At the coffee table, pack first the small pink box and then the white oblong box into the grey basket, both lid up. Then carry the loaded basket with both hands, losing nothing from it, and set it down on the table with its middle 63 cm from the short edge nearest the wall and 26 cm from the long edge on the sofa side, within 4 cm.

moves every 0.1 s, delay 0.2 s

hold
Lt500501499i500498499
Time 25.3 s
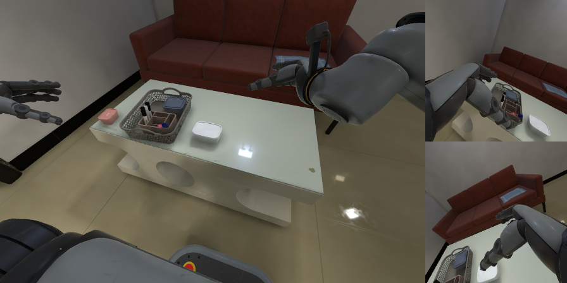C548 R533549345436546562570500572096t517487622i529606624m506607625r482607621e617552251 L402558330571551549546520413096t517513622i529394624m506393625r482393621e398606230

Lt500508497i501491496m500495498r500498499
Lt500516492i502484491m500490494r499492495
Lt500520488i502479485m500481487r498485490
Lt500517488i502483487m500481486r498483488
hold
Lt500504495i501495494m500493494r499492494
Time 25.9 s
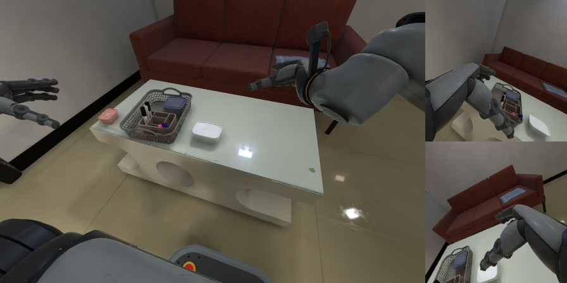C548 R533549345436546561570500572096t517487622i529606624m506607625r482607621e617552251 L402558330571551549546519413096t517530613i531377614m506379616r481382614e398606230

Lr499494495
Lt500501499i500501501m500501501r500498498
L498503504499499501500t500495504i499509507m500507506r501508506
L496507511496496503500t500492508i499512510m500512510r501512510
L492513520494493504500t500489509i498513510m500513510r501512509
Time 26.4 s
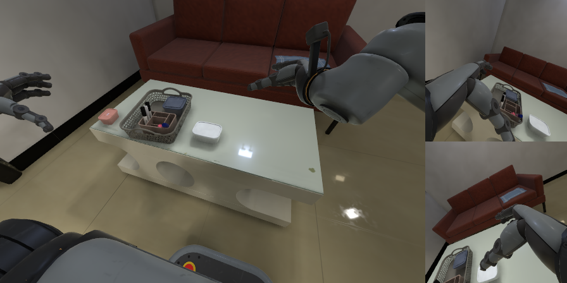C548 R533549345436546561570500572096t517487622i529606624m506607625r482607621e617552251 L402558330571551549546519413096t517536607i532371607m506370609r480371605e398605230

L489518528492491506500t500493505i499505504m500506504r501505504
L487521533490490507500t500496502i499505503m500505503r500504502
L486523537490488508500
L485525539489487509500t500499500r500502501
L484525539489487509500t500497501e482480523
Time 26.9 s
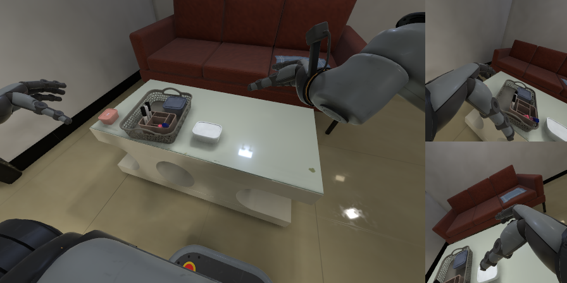C548 R533549345436546562570500572096t517487622i529606624m506607625r482607621e617552251 L396567344558564550556512418096t517525616i530385618m506383619r481384616e389598234

L484525539489487509500t500498501i500502501m500501501e484480528
L485525540489487509500t500492503i500505502m500503501e486479532
L485525540489487510500t500499500i500501500m500501500
L485525540489487509500t500495502i500502501m500502500
L485525540489487509500t500502499i500496499m500498500
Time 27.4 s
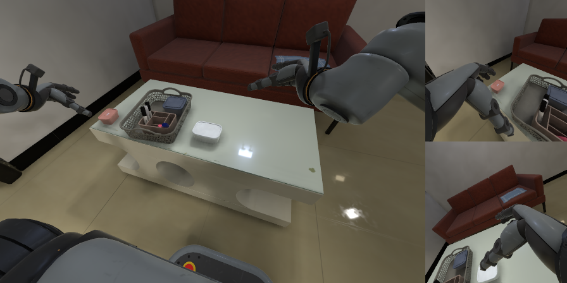C548 R533549345436546562570500572096t517487622i529606624m506607625r482607621e617552251 L387581366535582545572507431096t517520618i530389620m506386621r481385616e381586250

L485526540489487509500e499477545
L485526540489487509500e505480548
L485525540489488509500e512484551
L485525541489488510500e517481554
L486526541489487510500e523479555
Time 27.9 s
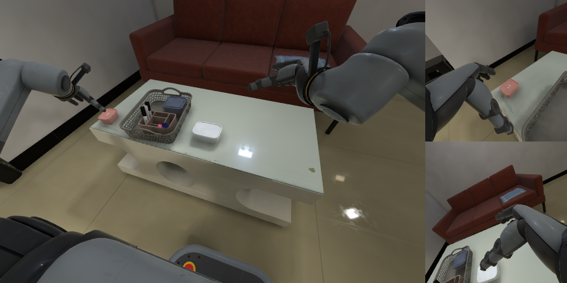C548 R533549345436547562570500572096t517487622i529606624m506607625r482607621e617551251 L378596387512594532585507448096t517521617i530386619m506385620r481385616e382574275

L486524538491488509500e529483554
L487521534492490508500e535487551
L490517527493492506500e535488542
L494512521495494505500e532487533
L497506513498497504500
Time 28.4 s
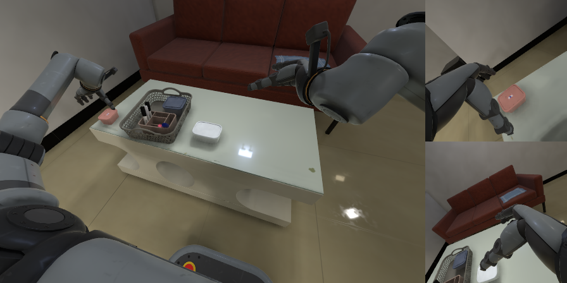C548 R533549345436547562570500572096t517487622i529606624m506607625r482607621e617552251 L370609406492599513593512466096t517521617i530386619m506385620r481385616e398566302

L500501505500499502500
L501500501
L501500501500500500500
hold
hold
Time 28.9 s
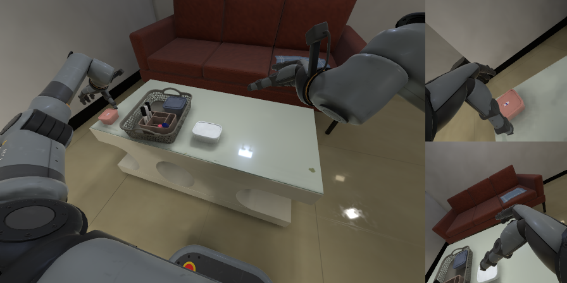C548 R533549345436546562570500572096t517487622i529606624m506607625r482607621e617552251 L368611411488599510594515469096t517521617i530386619m506385620r481385616e404564308

L500501499i500502501m500502501
L500507499500498500500t500494504i499509505m500508504r501505503
L501514500500497500500t500489506i499514506m500513504r501511505e506500504
L501521500500497500500t500487505i499514504m500513502r501511504e508501506
L500525499500497500500t500486503i499510502m500511501r501510502e509501506
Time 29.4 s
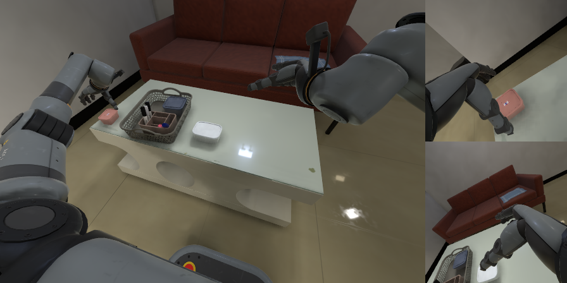C548 R533549345436546562570500572096t517487622i529606624m506607625r482607621e617552251 L368613411488599509595514471096t517519619i529390622m506389623r481388618e405564309

L499525500t500488501i499509500m500511500r501510501e511502508
L499523501t500495501i499511500m500513501r501513500e512502508
L499519501t500502500i499511500m500512500r501512500e511503506
L499514500i499511500m500512500r501511500e508503505
L499508500t500500499i499511500m500512500r501512500e505501503
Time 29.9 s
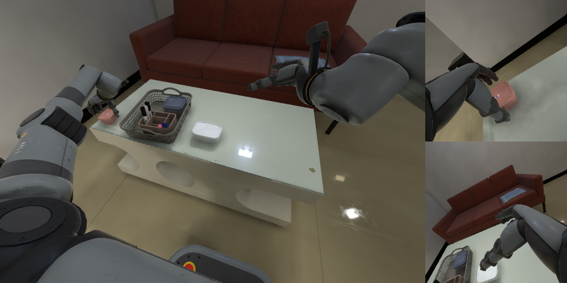C548 R533549345436546562570500572096t517487622i529606624m506607625r482607621e617552251 L368626411487599508595514474076t517502624i527410625m506409625r483407621e411565312

Lt500493500i499511500m500512500r501512500
Lt500489500i500505500m500505500r501512500
Lt500488500i499506500m500505500r500505500
Lt500489500r500504500
Lt500496500i500505499m500502499r500504500
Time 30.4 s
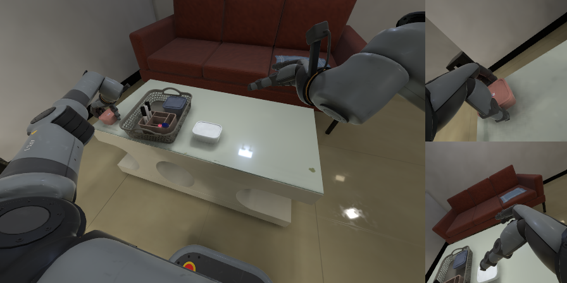C548 R533549345436546561570500572096t517487622i529606624m506607625r482607621e617552251 L368629411487599509595514474056t517497624i526424625m506425625r485425621e413565313

Lt501482499i499512497m500505498r501506500
Lt502467496i498519495m500509497r500505499
Lt502462494i498520495m500509498r500506498
Lt502460492i498522494m500512497r500507498
Li498523494r500506499
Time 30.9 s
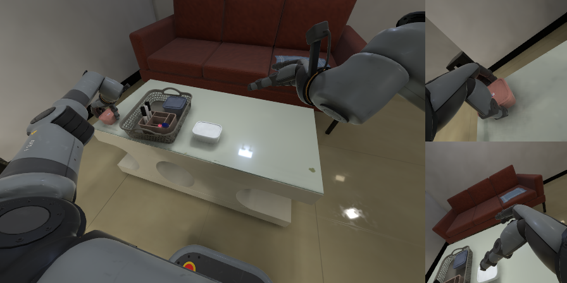C548 R533549345436546561570500572096t517487622i529606624m506607625r482607621e617552251 L367629411487599509595514474049t517493624i526427624m506427624r485427621e413565313

Lt503461492
hold
hold
L500490500
L500480500
L500469500501505500500e478487488
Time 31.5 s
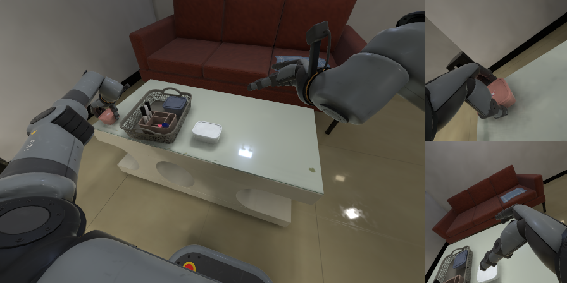C548 R533549345436547561570500572096t517487622i529606624m506607625r482607621e617552251 L368628411487599509595514474048t517492624i526427625m506427624r485427621e412565313

L501463500501512500500
L502459500500515500500
L506458502499517500500
L515465506500518500500
L523476509500518499500
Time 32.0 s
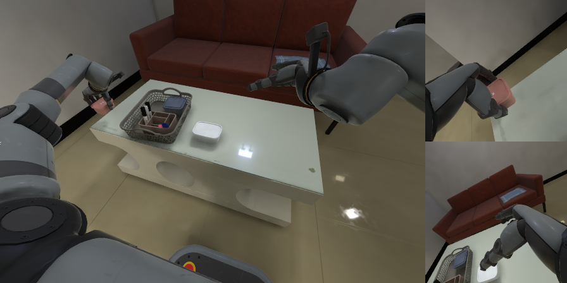C548 R533550345436546561570500572096t517487622i529606624m506607625r482607621e618552251 L369608411489599512588515455048t517492624i526427625m506427624r485427621e399557305

L531487512500518499500
L538495515500517499500
L543500517500517500500
L545501517500518500500
L545502517500518500500
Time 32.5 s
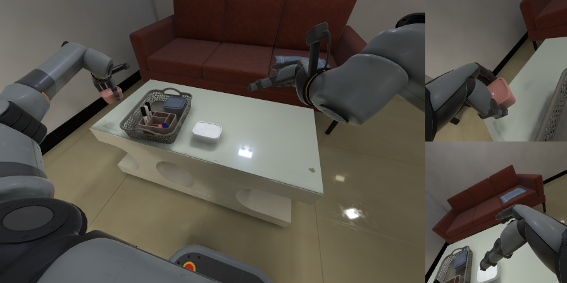C548 R533550345436546562570500572096t517487622i529606624m506607625r482607621e617552251 L387602418493599514568515428048t517492624i526427625m506427624r485427621e398556304

L545502518501518499500
L545503518500517499500
L544503517500517500500
L540502515501515500500
L534501513501513500500
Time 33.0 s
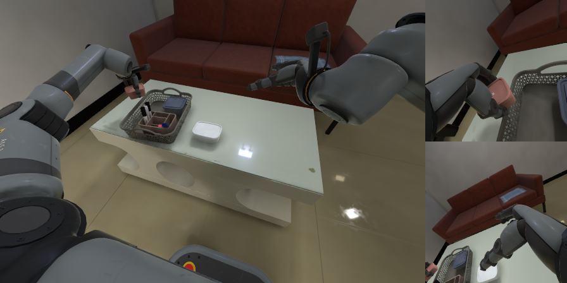C548 R533550345436546562570500572096t517487622i529606624m506607625r482607621e617552251 L412603428498599515541515410048t517492624i526427625m506427624r485427621e406559310

L525501510500510499500
L518501507500507499500
L509500503
L503500501501501500500
hold
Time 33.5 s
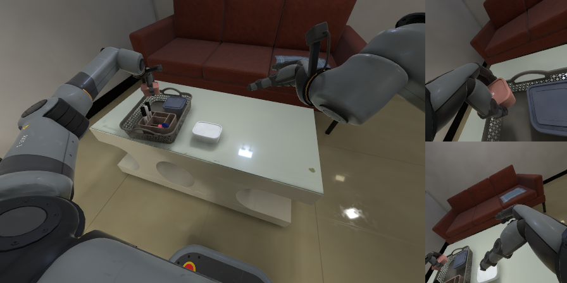C548 R533550345436546561570500572096t517487622i529606624m506607625r482607621e617552251 L424604432501599516525515404048t517492624i526427625m506427624r485427621e412561314

L500500500500500500500
hold
L500501500
L499508501
L499517502499500500500
L499526503
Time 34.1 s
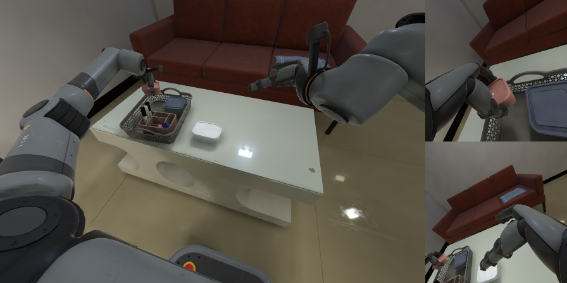C548 R533550345436546562570500572096t517487622i529606624m506607625r482607621e617552251 L424605433501599516525515404048t517492624i526427625m506427624r485427621e413561314

L499531503
L499531502
L501529502
L502524501
L501518500
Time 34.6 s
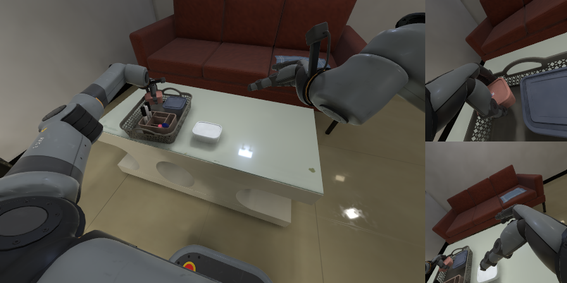C548 R533550345436546562570500572096t517487622i529606624m506607625r482607621e617552251 L424620434501599515525514404048t517492624i526427625m506427624r485427621e418567316

L499514500
L500512500
L500507500
hold
L500500500
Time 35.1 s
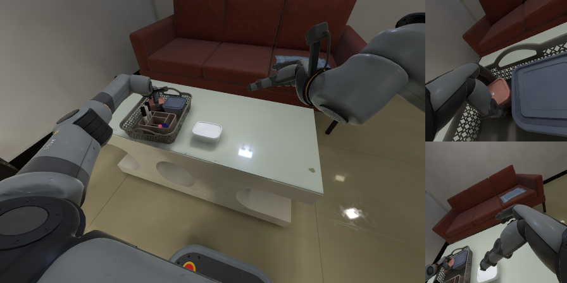C548 R533550345436546561570500572096t517487622i529606624m506607625r482607621e617552251 L424628434501599515525514404048t517492624i526427625m506427624r485427621e421569316

hold
Lt502471496i499517496m500509498r500505499
Lt501490499i500506499m500503499r500502500
Lt500501500i500499500m500499500r500499500
Lt500501500r500498500
Lt500501500i500498500m500498500r500497500
Lt500501500i500498500m500497500r500497500
Lt500504500i501493500m500493500r499493500
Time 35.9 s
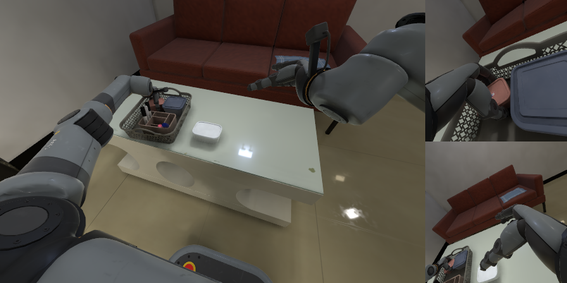C548 R533550345436546561570500572096t517487622i529606624m506607625r482607621e617552251 L424628434501599515525515404053t517495623i526425625m506426624r485425621e421569316

Lt500508500i501485500m500485500r499489500
Lt500509500i501484500m500484500r498481499
Lt500504500r498481498
Lt500499500i500496500r499485498
Lt500496500r499491498
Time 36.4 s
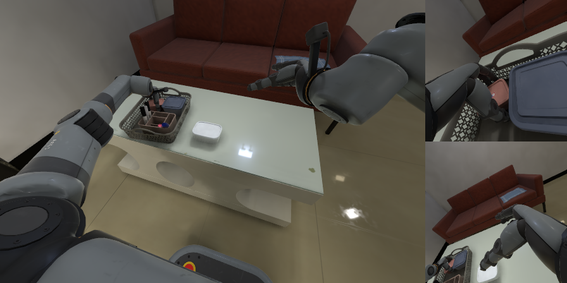C548 R533550345436546561570500572096t517487622i529606624m506607625r482607621e617552251 L424628434501599515525515404079t517504623i528408625m506408625r483407621e421569316

Lr500496499
Lr500499500
L500500499r500501501
L500499498r500503501
L500499498r501506501
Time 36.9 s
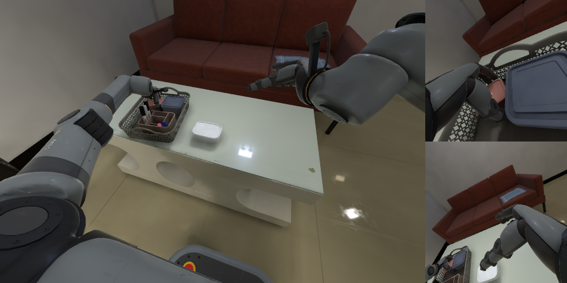C548 R533550345436546561570500572096t517487622i529606624m506607625r482607621e617552251 L424628434501599515525515404076t517500623i528407625m506407624r483400620e421569316

L501499498r501506501
L501498498
L500490499
L500481498499500500500r500501500
L501476488497497500500e482493493
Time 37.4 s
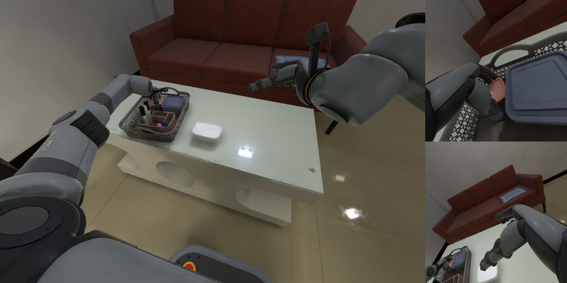C548 R533550345436546561570500572096t517487622i529606624m506607625r482607621e617552251 L424626433501599515525515404076t517500623i528407625m506407624r483406621e418569315

L501477477494493501500e476492489
L501483470491489502500
L502490469489487503500
L503495475489486505500
L503498482490485505500
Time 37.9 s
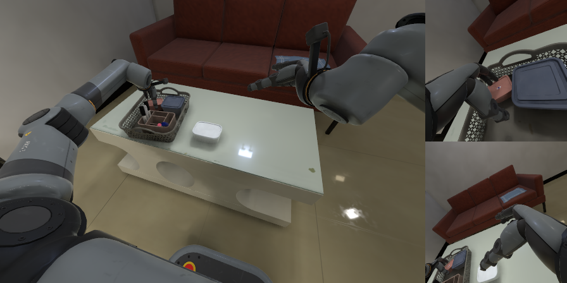C548 R533550345436546561570500572096t517487622i529606624m506607625r482607621e617552251 L425617421497600504539505408076t517500623i528407625m506407624r483407621e409564311

L504500485490484506500
L503502486490484506500
L504507488491486505500
L503514492492488504500
L503520497494491503500
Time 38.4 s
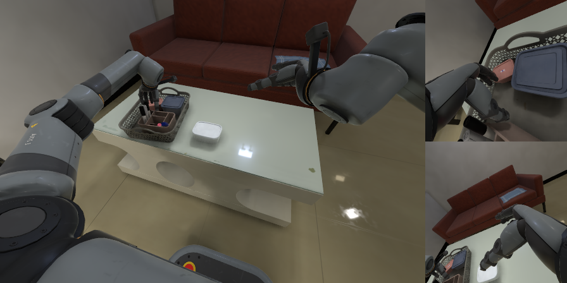C548 R533550345436546562570500572096t517487622i529606624m506607625r482607621e617552251 L426617412489598485563495423076t517500623i528407625m506407624r483407621e416561316

L502520503497496502500
L501513507499502501500
L500505510501506500500
L500501511502508500500
L501501511502509499500
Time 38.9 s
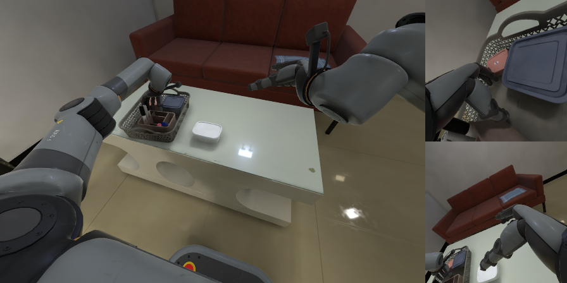C548 R533550345436546562570500572096t517487622i529606624m506607625r482607621e617552251 L427625414487597479567493426076t517500623i528407625m506407624r483407621e425563319

L501502511502508499500
L500500509502506499500
L500492501
L499483494501503500500
L499474495500507501500
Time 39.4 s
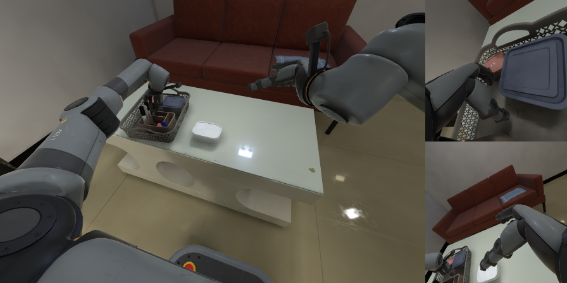C548 R533550345436546561570501572096t517487622i529606624m506607625r482607621e617552251 L427624418486598484557494418076t517500623i528408625m506407624r483407621e425563319

L498466500498511501500
L499463503498512501500
L498465504498512501500
L498471504498510500500
L499481502499506500500
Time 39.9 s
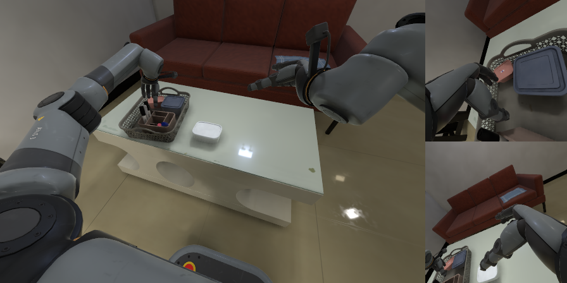C548 R533550345436546561570500572096t517487622i529606624m506607625r482607621e617552251 L426607418481597485541494409076t517500623i528407625m506407624r483407621e418557317

L500490501500503500500
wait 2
L500500500
L501500500t500502500i500497500m500498500r500498500
L509500499500502500500t500508500i501492500m500492500r499492500
L519501498501504501500t500512499i501488499m500487500r499490500e500506499
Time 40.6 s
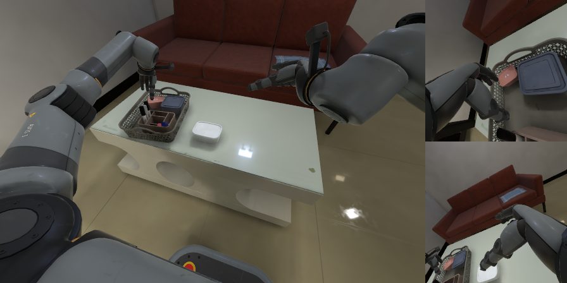C548 R533550345436546561570500572096t517487622i529606624m506607625r482607621e617552251 L426602419480597485535493407076t517500623i528407625m506407624r483407621e417555317

L529502498501506501500t500515495i502485495m500483497r499486497
L537502498501508500500t500517493i502484492m500483494r499485495
L545502496502510501500t500517492i502483489m500482490r498485492
L548502493503510501500t501518488i502486490m500486490r498480487
L549502488502511501500t500514489i502486489m500487489r499486490
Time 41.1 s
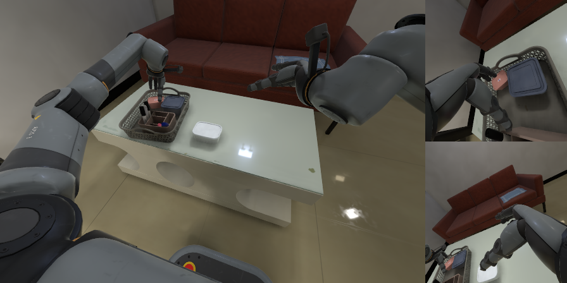C548 R533550345436546561570500572096t517487622i529606624m506607625r482607621e617552251 L440603418478597489525495403096t516520618i530387619m506386621r482388618e419557318

L548503483502511501500t500509492m500491492r499491493
L545503478502511500500r499495496
L542503473502511500500
L539502469502511501500e493506496
L537502466502511501500e493506496
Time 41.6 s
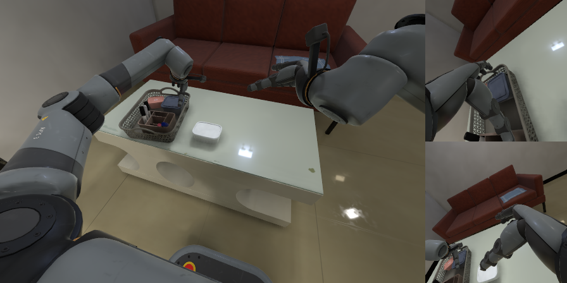C548 R533550345436546561570500572096t517487622i529606624m506607625r482607621e617552251 L465605409474597499505500400096t517537607i532370607m506369608r480371605e419559317

L535502465501511500500e495505497
L535502465501510500500
L535502465501510501500
L535503465501510501500
L531502468501509501500
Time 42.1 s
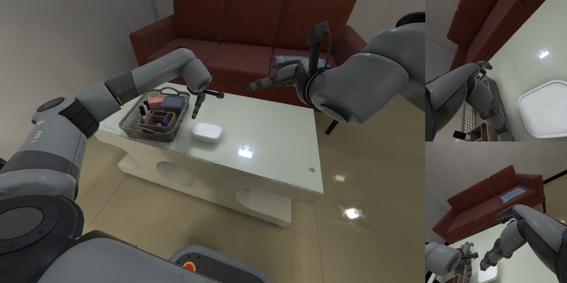C548 R533549345436546561570500572096t517487622i529606624m506607625r482607621e617552251 L485606391474596508485504401096t517536607i532370607m506369607r480369604e417561316

L526501473501508501500
L520501480501506500500
L514501486501504500500
L508501493
L503500498500501500500
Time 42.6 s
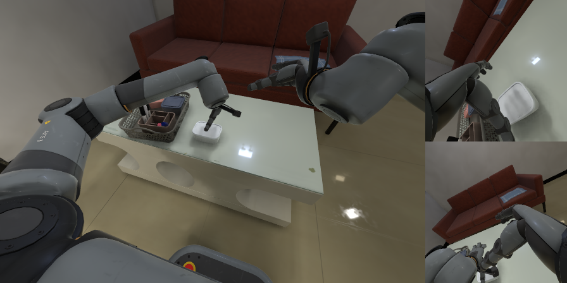C548 R533549345436546561570500572096t517487622i529606624m506607625r482607621e617552251 L499607376474595515470507405096t517536607i532370607m506369607r480369604e419562317

hold
hold
L499508501t500498501i500503503m500503503r500504503
L498518502t500494505i499509507m500508507r501509507
L497526502499499499500t500489509i499513510m500512510r501513510e500514497
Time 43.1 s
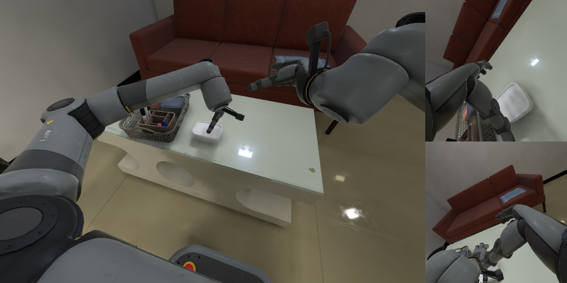C548 R533549345436546562570500572096t517487622i529606624m506607625r482607621e617552251 L501608375474595516469507405096t517536607i532371607m506370608r480370605e419563317

L497530502t500489508i499513509m500512509r501512509
L496530502t500488507i499511508m500512508r501512508
L497527501t500491504i499511507m500512507r501512507
L497522501t500494503i499511506m500512505r501512505
L497517501t500496501i499513504m500512503r501511503
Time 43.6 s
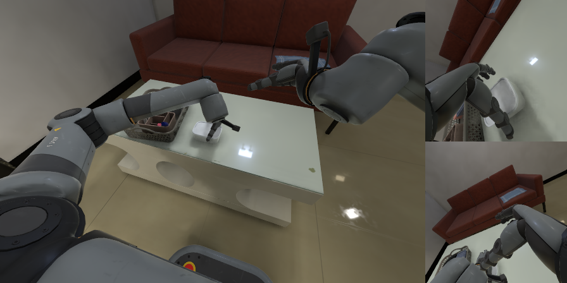C548 R533549345436546561570500572096t517487622i529606624m506607625r482607621e617552251 L499623376475596514470506405096t517521618i530388620m506387621r482389618e419569316

L498510501t500495502i499512502m500511501r501510501
Lt500495503i500497499m500511501r501512500
Lt500493503m500506500r500504500
Lt500502498m500505500r500499500
Lt500493502i499508502m500501500r500502500
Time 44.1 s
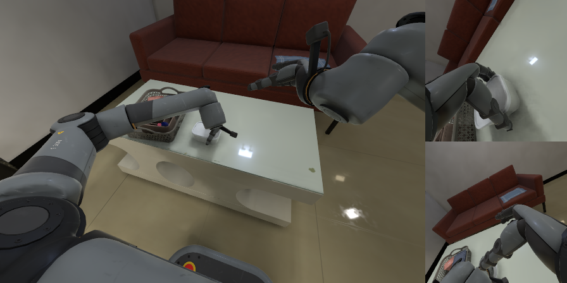C548 R533549345436546562570500572096t517487622i529606624m506607625r482607621e617552251 L498628377475596514470506405096t517516621i529394623m506404625r483402621e419571315

Lt500479505i499518504m500506500r500504501
Lt501464506i498524504m500509500r500505501
Lt501460504i498522503m500512500r500507501
Lt502461503i499521502
Lt502463503
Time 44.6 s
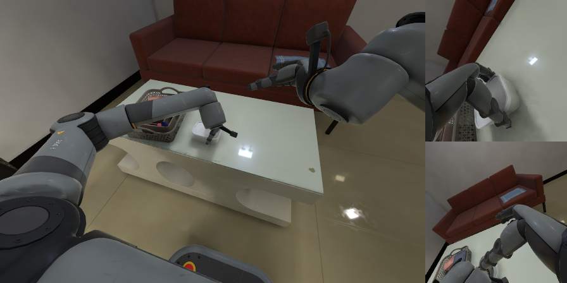C548 R533549345436546562570500572096t517487622i529606624m506607625r482607621e617552251 L498627377475596514469506405090t516510622i528400625m506406625r483401621e419571315

Lm500512499
Li499520503m500513499r500508501
L500499500
L500491500
L500481501
L500468501501496500500
L500459500501492499500
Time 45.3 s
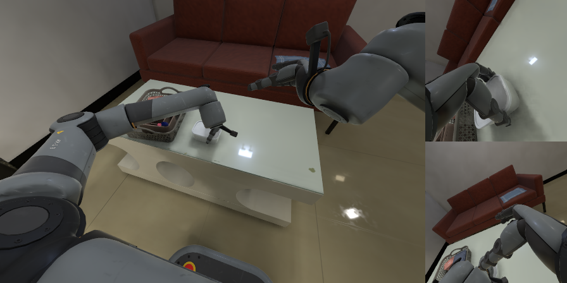C548 R533549345436546561570500572096t517487622i529606624m506607625r482607621e617552251 L498625377475596514470506405088t516509622i528402625m506407625r483402621e419569315

L498453501501489498500e504486505
L495450504501488498500e502486504
L488451508500488498500
L480453512500487498500
L474458515501487498500
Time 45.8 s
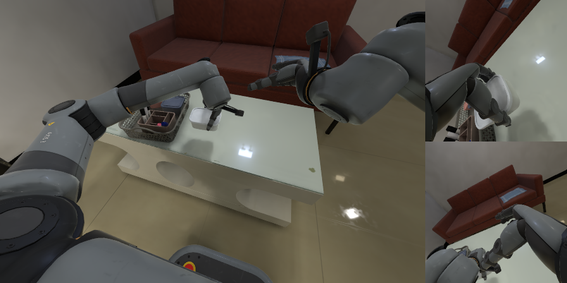C548 R533549345436546561570500572096t517487622i529606624m506607625r482607621e617552251 L497602378476596512486509401088t516509622i528402625m506407625r483402621e419560318

L469462518501487498500t503465503i499520502m500511499r500507501
L465468520501488498500
L461474522501488498500
L458481524501487498500i499518502r500507501
L457489525501487498500e491497495
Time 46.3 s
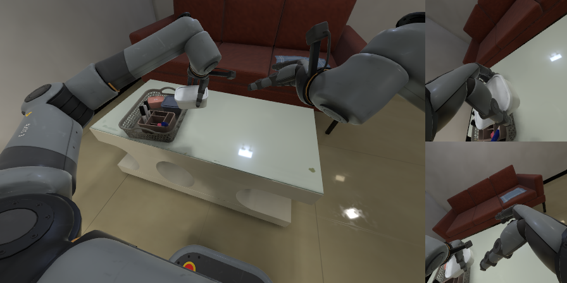C548 R533549345436546561570500572096t517487622i529606624m506607625r482607621e617552251 L480581387478597508510510401088t517509622i528403625m506407625r483403621e415552316

L456496526501488498500
L454500526501488498500
L454501526501488498500
L454501526501488498500
L455501526501488498500
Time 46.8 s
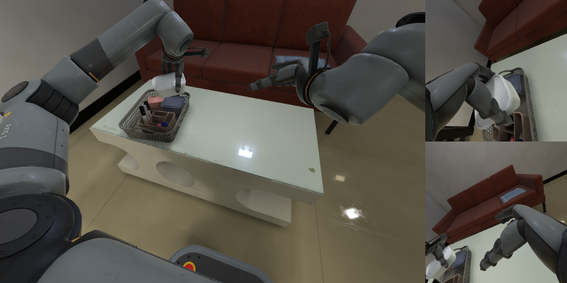C548 R533549345436546561570500572096t517487622i529606624m506607625r482607621e617552251 L457577401481598504534510406088t517509622i528403625m506407625r483403621e411550314

L455501526501488498500
L455502525502488498500t501465503i500518502r500507501
L457505524502488498500i500518502r500507501
L466520519502487498500t500465503i500518502r500507501
L478536513502487498500i500518502r500507501
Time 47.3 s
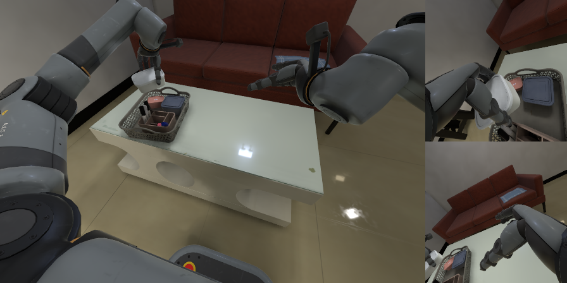C548 R533549345436546562570500572096t517487622i529606624m506607625r482607621e617552251 L432578415485599501555509417088t517509622i528403625m506407625r483403621e413549315

L488541508501488498500i500517502r500507501
L494539504501490499500i500517502r500507501e510518504
L497530501501493499500i500517502r500507501e505515501
L498521500501495499500t501466503i500517502r499507501
L499510501i500517502r499507501
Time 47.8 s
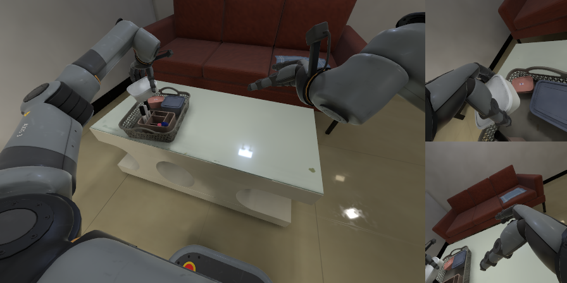C548 R533550345436546562570500572096t517487622i529606624m506607625r482607621e617552251 L423597420489599500571507430088t516509622i528403625m506407625r483403622e417556317

Li500517502r499507501
Li500517502r499507501
Li500517502r499507501
L500501499i500517502r499507501
L498507500501498499500i500517502r499507501
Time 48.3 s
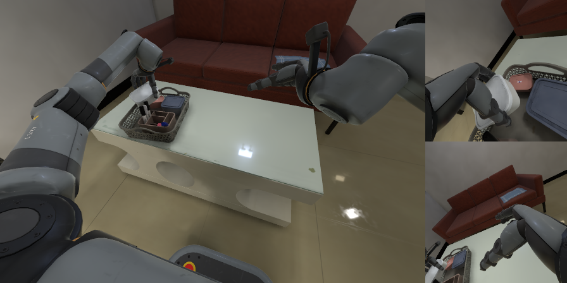C548 R533550345436546561570500572096t517487622i529606624m506607625r482607621e617552251 L423600421490600500574508433088t516509622i528403625m506407625r483403622e418557318

L496514500502497498500i500517502r499507501
L498519498502498497500i500517502r499507501
L501519496503499497500i500517502r499507501
L502518494504499497500t502466503i500517502r499507501
L502515492503500497500i500517502r499507501
